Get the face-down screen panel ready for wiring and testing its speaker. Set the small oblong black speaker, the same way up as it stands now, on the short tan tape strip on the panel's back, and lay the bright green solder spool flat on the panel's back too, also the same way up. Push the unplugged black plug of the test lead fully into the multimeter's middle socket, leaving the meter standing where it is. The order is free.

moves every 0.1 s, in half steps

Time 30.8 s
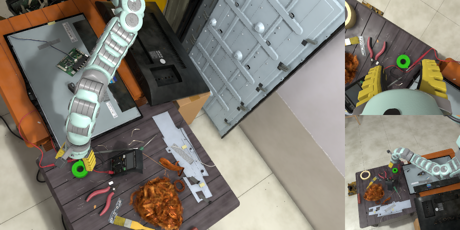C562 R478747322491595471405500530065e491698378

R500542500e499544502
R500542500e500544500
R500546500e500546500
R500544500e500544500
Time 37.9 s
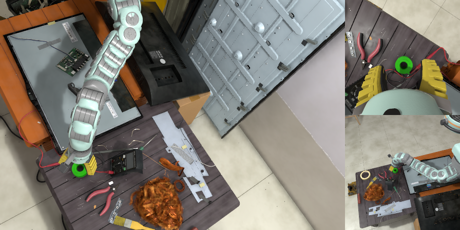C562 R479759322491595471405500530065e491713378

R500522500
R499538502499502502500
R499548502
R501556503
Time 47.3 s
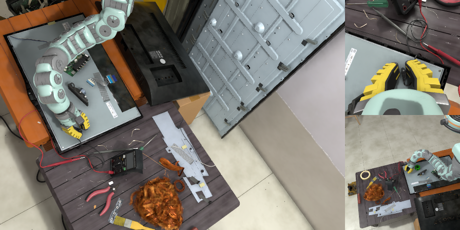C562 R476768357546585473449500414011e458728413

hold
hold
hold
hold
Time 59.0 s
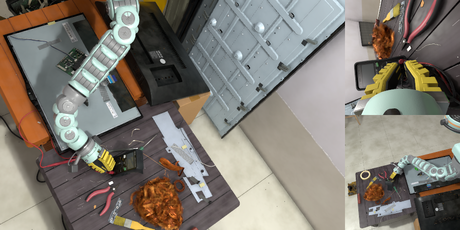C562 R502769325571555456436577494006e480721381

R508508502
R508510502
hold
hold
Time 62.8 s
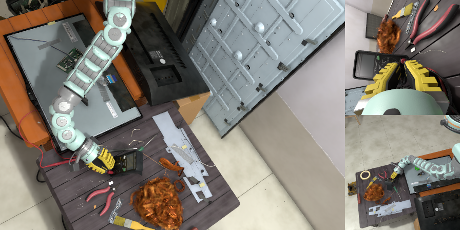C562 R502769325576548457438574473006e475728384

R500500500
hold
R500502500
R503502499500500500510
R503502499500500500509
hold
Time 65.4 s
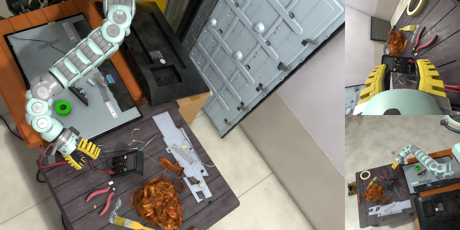C562 R487748325576548457438574473052e466713383

hold
hold
hold
hold
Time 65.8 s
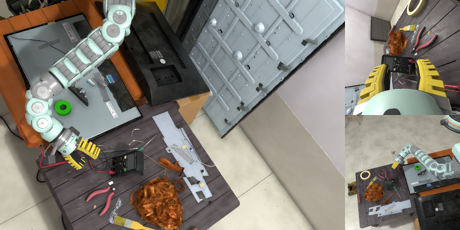C562 R487748325576548457438574473052e466713383

done
